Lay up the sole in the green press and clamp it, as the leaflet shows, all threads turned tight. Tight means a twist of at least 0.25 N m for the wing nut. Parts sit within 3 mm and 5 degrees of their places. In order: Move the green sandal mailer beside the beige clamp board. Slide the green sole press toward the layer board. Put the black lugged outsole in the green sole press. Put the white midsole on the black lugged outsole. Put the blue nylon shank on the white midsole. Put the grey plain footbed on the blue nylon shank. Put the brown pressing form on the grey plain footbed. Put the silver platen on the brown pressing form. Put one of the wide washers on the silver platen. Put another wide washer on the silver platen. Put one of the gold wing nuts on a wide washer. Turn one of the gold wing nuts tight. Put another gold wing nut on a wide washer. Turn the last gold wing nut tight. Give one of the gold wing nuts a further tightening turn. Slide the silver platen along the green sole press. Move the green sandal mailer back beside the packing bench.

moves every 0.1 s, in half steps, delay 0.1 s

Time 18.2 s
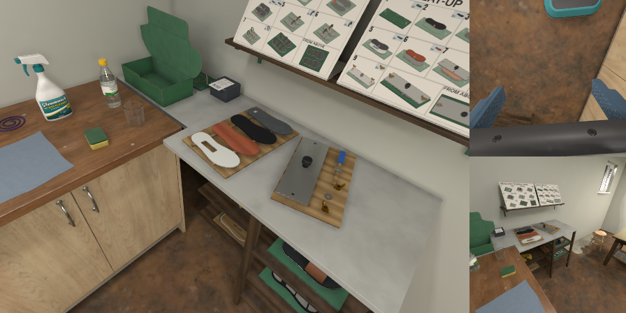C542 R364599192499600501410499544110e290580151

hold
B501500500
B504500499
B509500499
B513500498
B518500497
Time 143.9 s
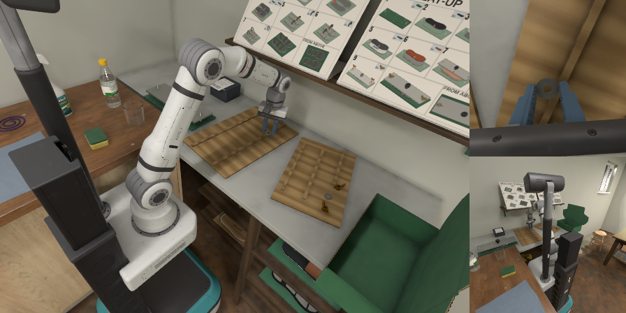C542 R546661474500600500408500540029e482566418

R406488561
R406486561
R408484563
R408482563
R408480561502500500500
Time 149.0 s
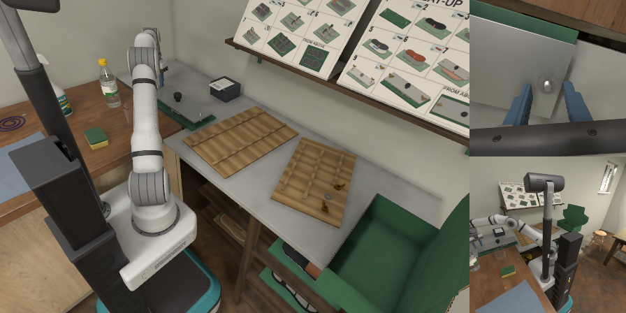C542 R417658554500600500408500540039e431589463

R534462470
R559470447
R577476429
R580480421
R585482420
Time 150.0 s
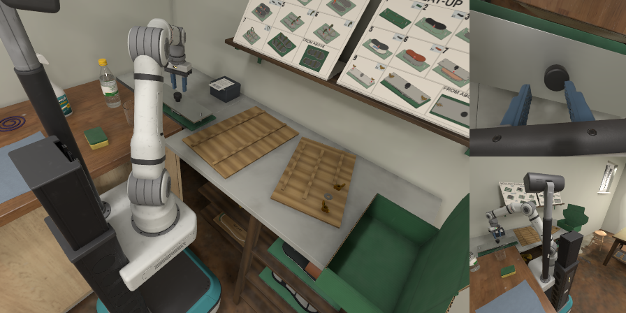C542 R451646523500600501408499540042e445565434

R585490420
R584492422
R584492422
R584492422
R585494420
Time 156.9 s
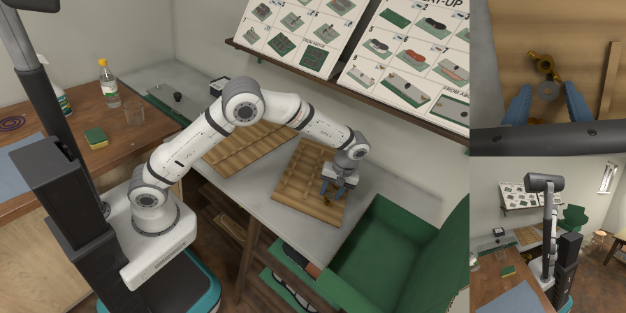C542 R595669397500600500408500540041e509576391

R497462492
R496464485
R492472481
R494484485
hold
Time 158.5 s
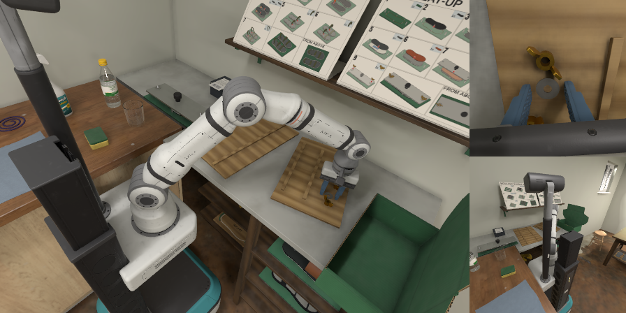C542 R596670398500600500408500540041e509577391

R500500500500500500478
hold
hold
hold
hold
hold
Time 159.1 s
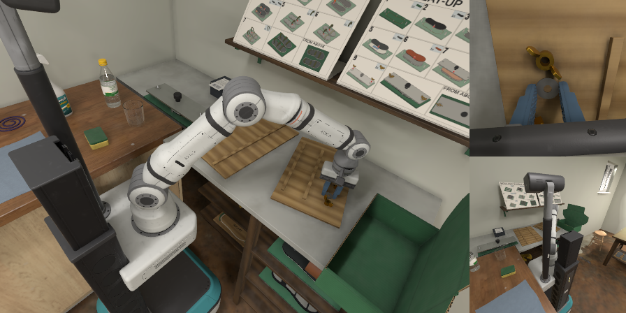C542 R596670398500600500408500540027e509577391

R500500498500500500491
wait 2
R500500500
hold
R500492500
R500478500
R491466509
R473464525
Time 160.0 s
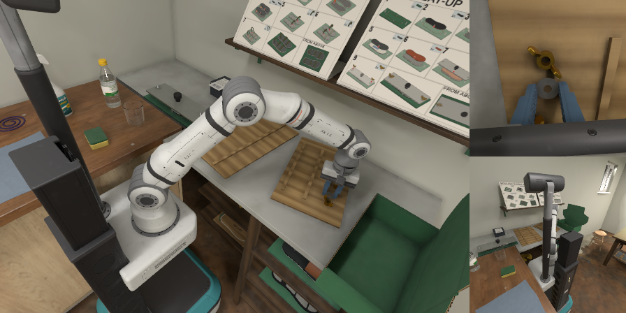C542 R596669397500600500408500540027e509576391

R450466544
R430472560
R419476571
R416478574
R416476574
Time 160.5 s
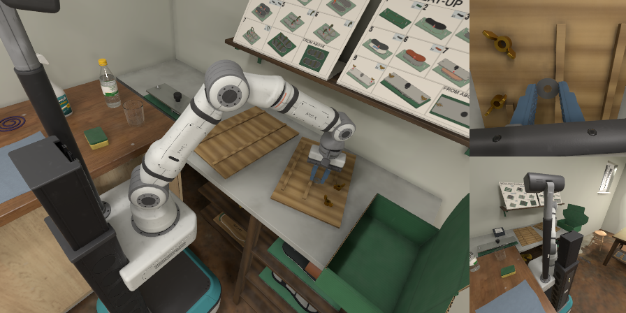C542 R583661409500600500408500540027e497568395

R416476574
R416476574
R418478575
R418482575
R416484574
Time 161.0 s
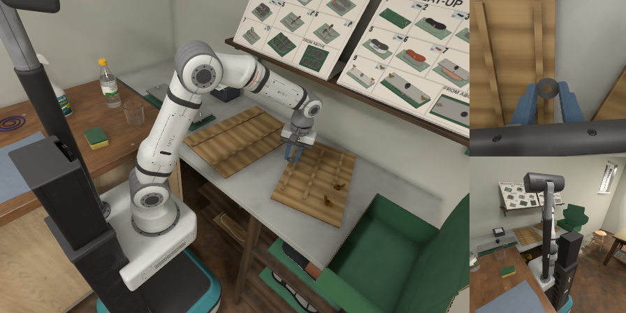C542 R561655428500600500408500540027e480560399

R416486574502500500500
R416486574
R416490574
R416492574
R416494574
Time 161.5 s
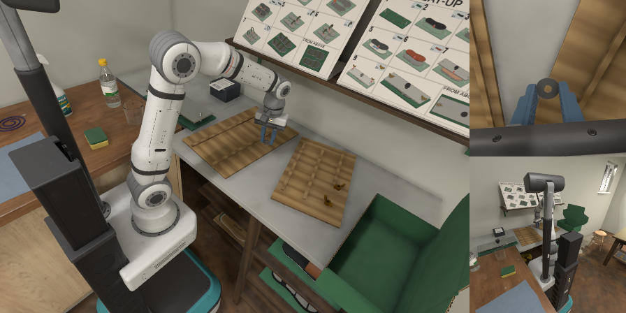C542 R540652447501600500408501540027e467556401

R416496576
R416500576
R416502576
R416502576
R416504576
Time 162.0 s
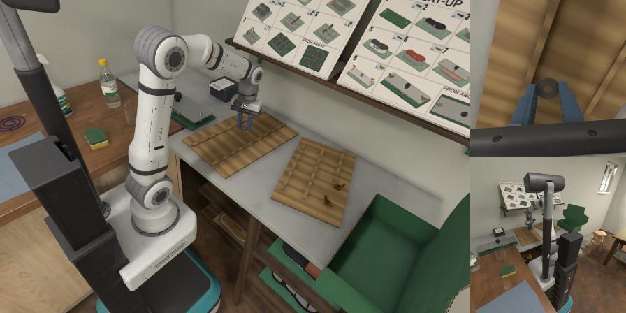C542 R518651467500600500408501540027e460555404

R416506576
R418508576
R418510578
R418512578
R418512576
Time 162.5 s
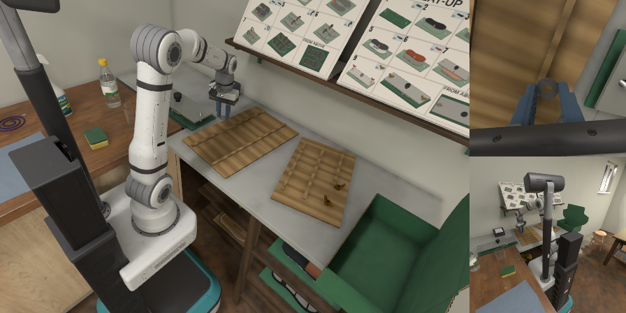C542 R497653486500600499408501540027e457556410

R420510573
R430508564
R445508550
R466504532
R486502514502500500500
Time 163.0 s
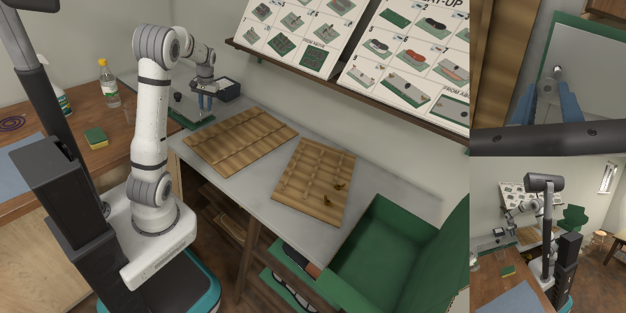C542 R478655502500600499408500540027e454559421

hold
hold
hold
R494502485
R488506470
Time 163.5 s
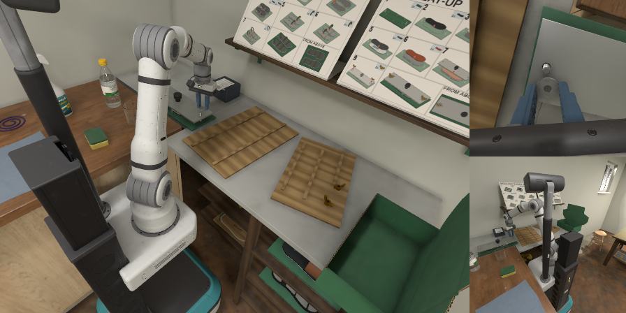C542 R477656504500600500408500540027e453559422

R487510472
R494512487
R500514498
R500514500
R500518498
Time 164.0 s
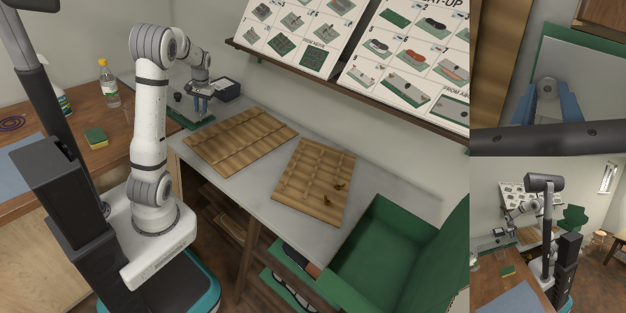C542 R475658500500600500408500540027e453558419

R500520500
R500512500
R500504500
hold
hold
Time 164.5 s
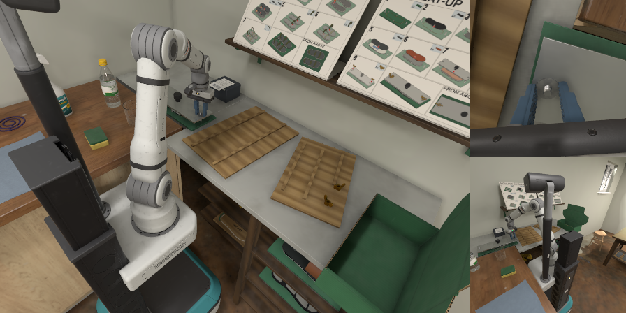C542 R475662500500600500408500540027e453559420

R500500500500500500512
hold
hold
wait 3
R500498500
R500484500
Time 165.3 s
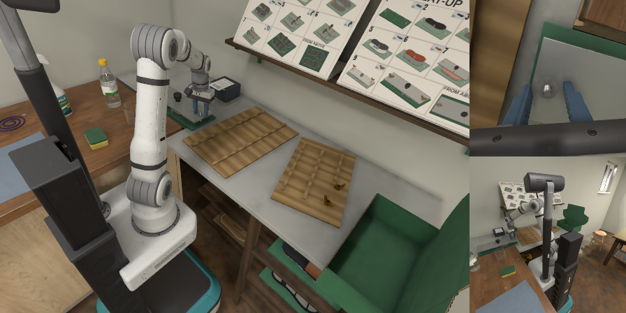C542 R475662500500600500408500540039e453559420

R504470497500498500506
R523468479500496500500
R544474457500492500500
R564480437500490500500
R574484426500488500500
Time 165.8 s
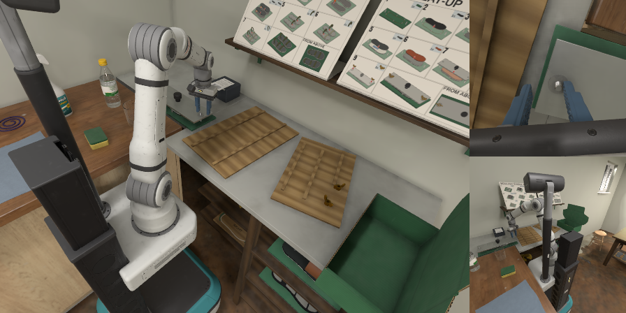C542 R479656496500600500407500537039e453557415

R580488421498486500500
R582488422498486500500
R582488422498486500500
R581488419498486498500
R581490419498486498500
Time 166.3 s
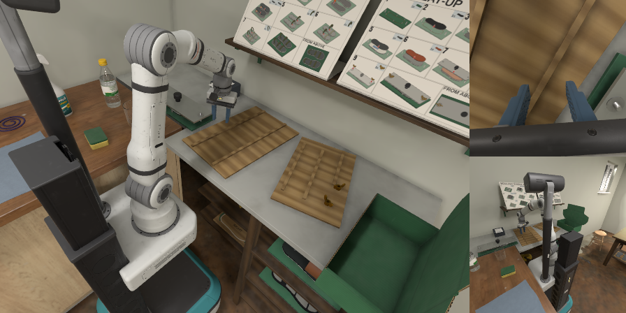C542 R499652477499600500404499526045e455555404

R583490420500486500500
R584492422500486500500
R584494422498486500500
R582496422498486498500
R583496420498486498500
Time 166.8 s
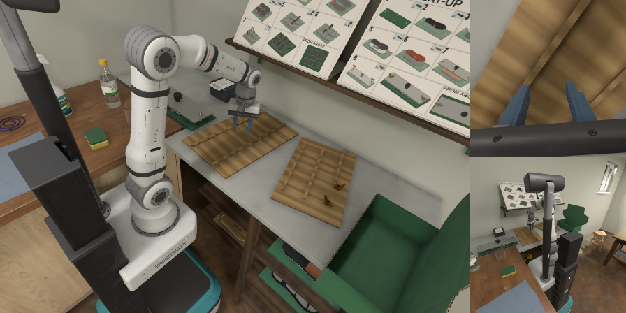C542 R520650456499600501401499514045e457554398

R583496420498486498500
R584498422498484500500
R584502422498484500500
R585506420498486500500
R583508420498486498500
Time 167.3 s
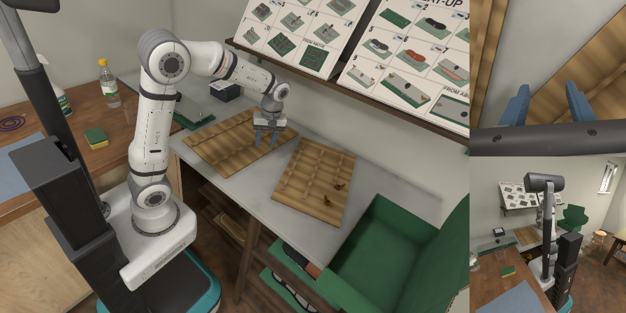C542 R541650436499600501400499501045e464555396

R584510422500486500500
R584510422500486500500
R584512422498486500500
R582516422498486498500
R582518422498486498500
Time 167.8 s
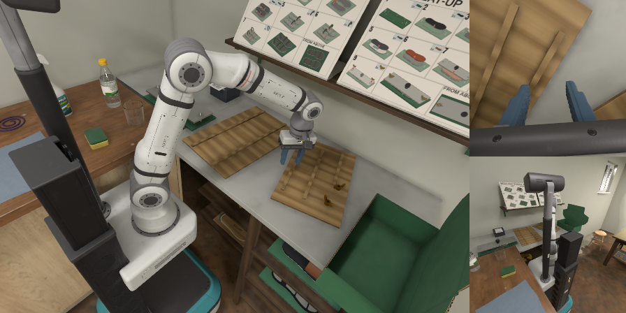C542 R562652416499600501401499489045e478559395

R582518422500486500500
R582518424500486500500
R582518425498486498500
R575518429498488498500
R562514441498490500500
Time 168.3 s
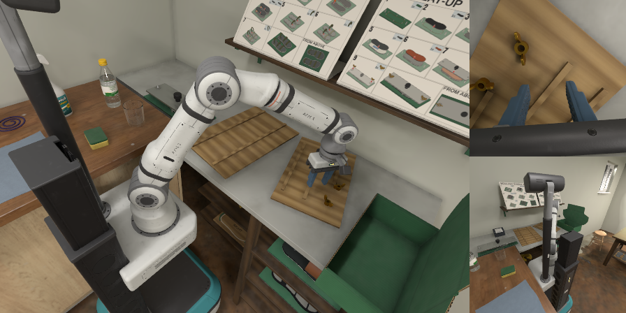C542 R583657396500600501403500476045e495566390

R544510457500492500500
R523504479
R507500493
hold
R500500500
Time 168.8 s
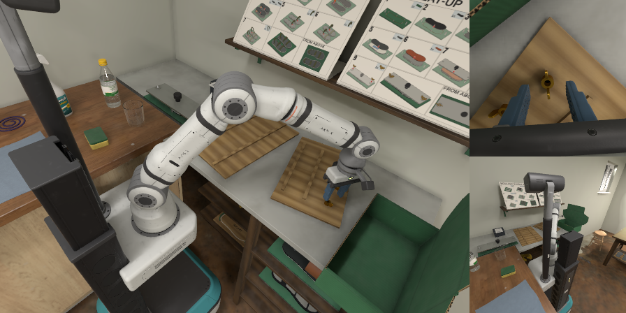C542 R592659387500600501404500471045e503572387

R500502502500500500488
R499514506
R499526512500502500500
R497532510
R497530506
R500526502
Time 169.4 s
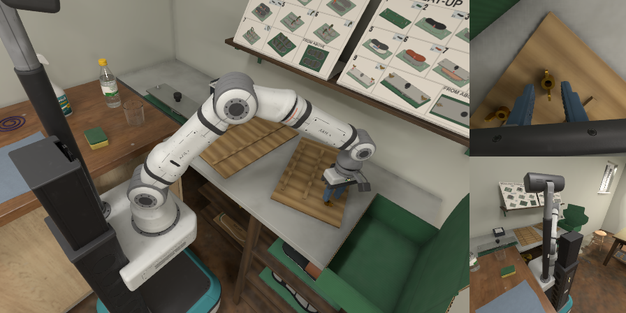C542 R592663388500600500404500472033e504572387

R500524502
R500522502
R500518500
hold
R500504500
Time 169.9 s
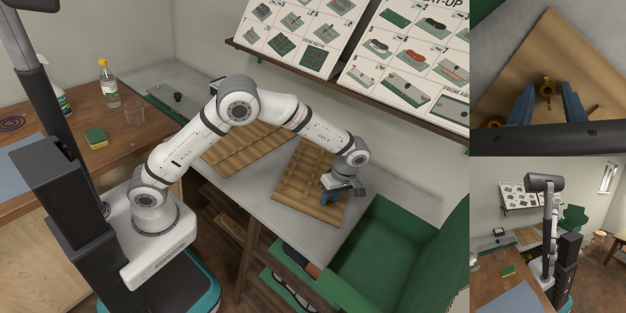C542 R592669389500600500404500472033e506574387

hold
R500500500500500500477
hold
hold
hold
hold
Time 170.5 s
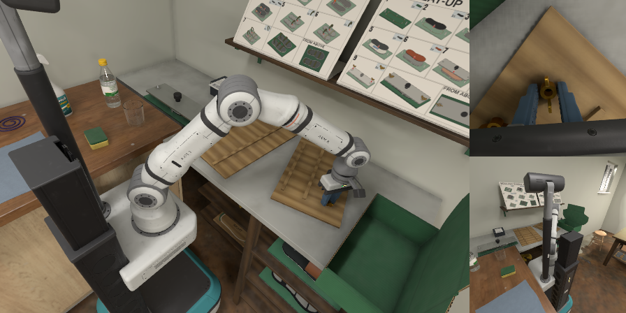C542 R592670389500600500404500472020e506574387

hold
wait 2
R498484500
R496470503
R479462520
R459464541
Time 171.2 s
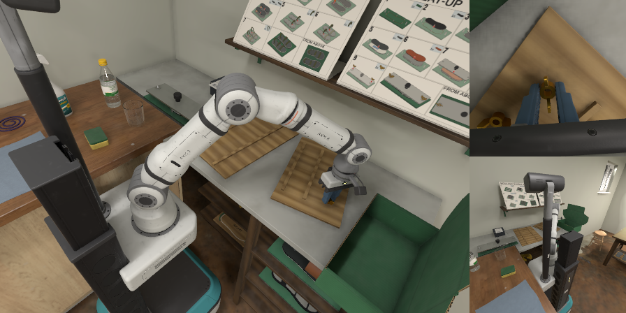C542 R591666389500600500404500472019e505573387

R436470563
R422474573
R418476578500500500500
R417476580
R417476580
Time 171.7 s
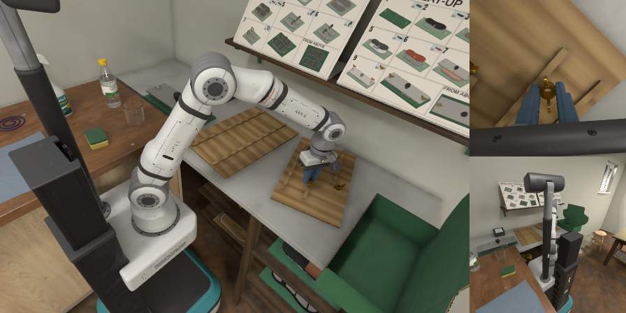C542 R574659406501600500404500472019e490564393

R417478580
R417478580
R417480580
R417482580
R417484580
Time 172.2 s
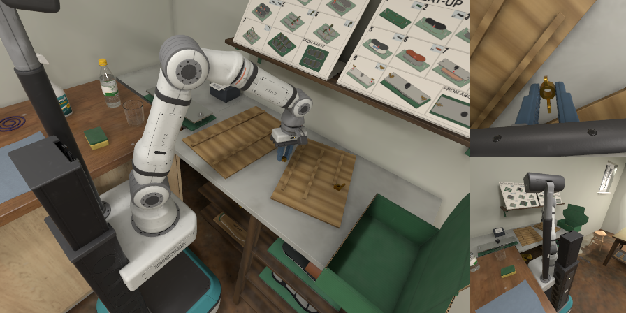C542 R553654427500600500404500472019e474557397

R417486580
R417488582
R417490582
R417492582
R417494582
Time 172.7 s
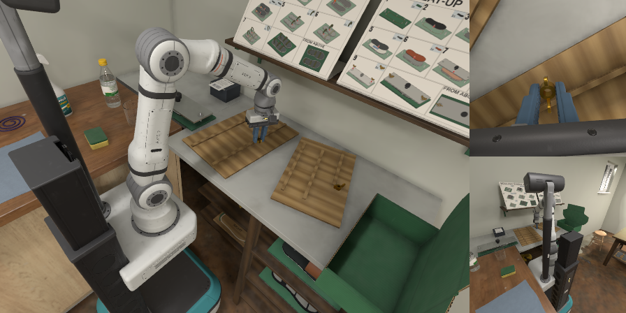C542 R532650447500600500404500472019e462555398

R417496584502500500500
R417498584
R415500582
R417504582
R417506584
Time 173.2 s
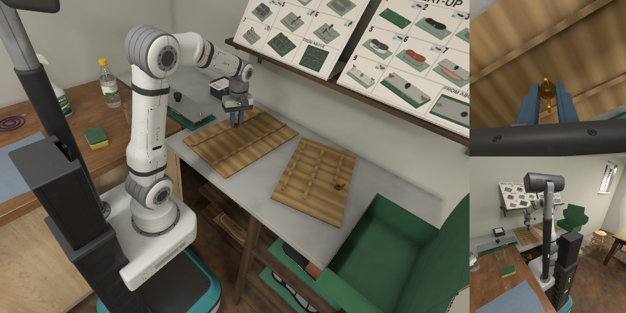C542 R510650468501600500404501472019e456554401

R417508584
R417508584
R417510584
R417512584
R419514583
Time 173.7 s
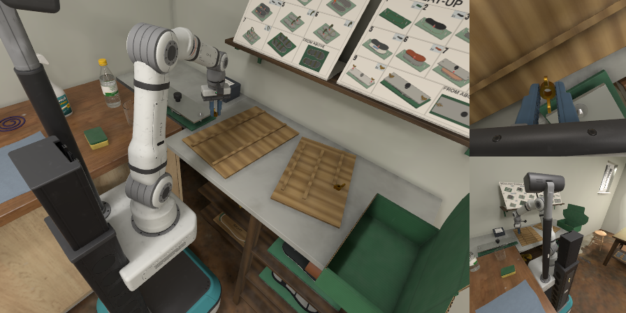C542 R489652489501600500404500472019e455556410

R424514577
R438512563
R454510547
R475506525
hold
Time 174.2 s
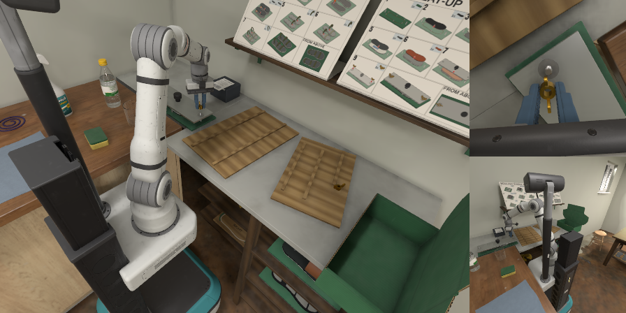C542 R473655505500600500404500472019e452559421

R500498502
hold
R502500498
R506502483
R510504467
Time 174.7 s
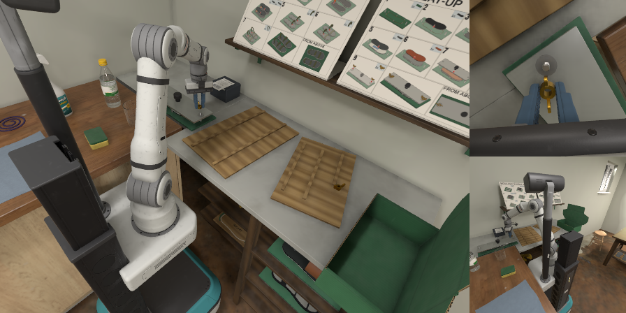C542 R473656505500600500404500472019e452559422

R510506469
R506512481
R503512492
R500512496
R500510500
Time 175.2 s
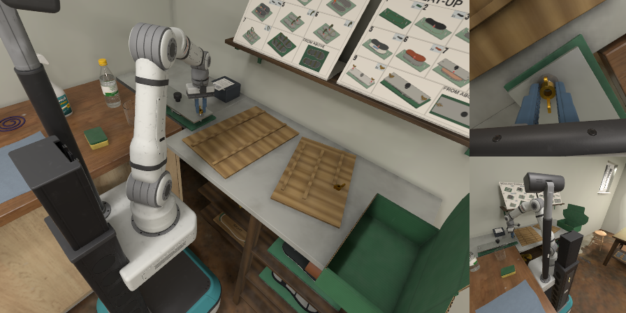C542 R474658500500600500404500472019e452558418

R500510500500508500500
R500506500502546500500
R500504502502588500500
R500504502502612500500
R500504502500618500500
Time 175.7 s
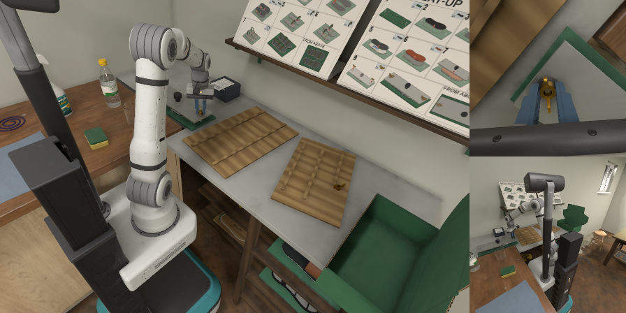C542 R474659499500600500401500511019e453558419

R500504502500620500500
R500504502502620500500
R500504502502620500500
R500504502502612500500
R498504502502572500500
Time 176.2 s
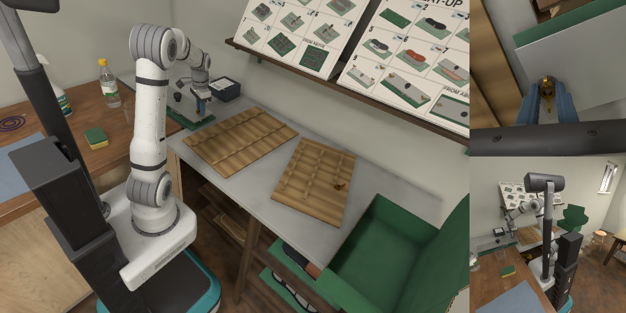C542 R475659499500600500459500591019e453558419

R498504502502530500500
hold
hold
R498504502500500500529
hold
hold
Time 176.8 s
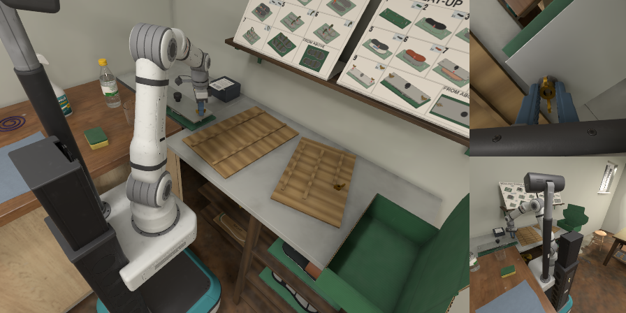C542 R475659499501600500480500598019e452558419

hold
hold
hold
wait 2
R502496498
R503486490
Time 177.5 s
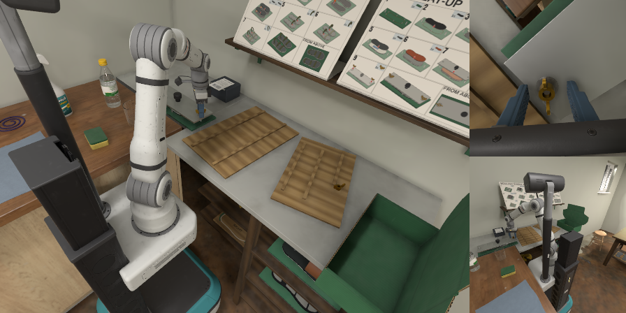C542 R474660500500600500480500598048e452558419

R508476481
R529480481500496500500
R548492484500492500500
R545502475500488500500
R523502459500488500500
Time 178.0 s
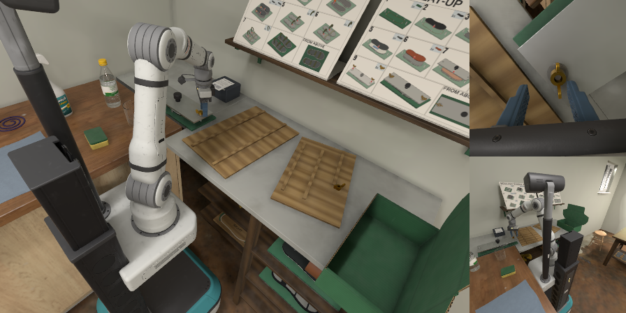C542 R480656496500600500478500597048e453557416

R488498452500488500500
R463500457498488500500
R444500479498488500500
R441500501498488500500
R460500529500486500500
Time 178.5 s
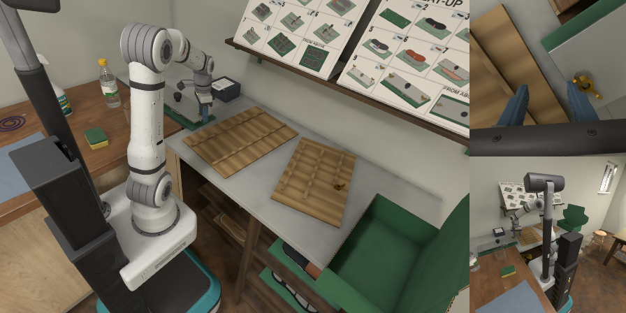C542 R477656487500600500467500595048e451555408

R484502546500486500500
R518502553500488502500
R543500546500488502500
R561500526500488500500
R564500502500488500500
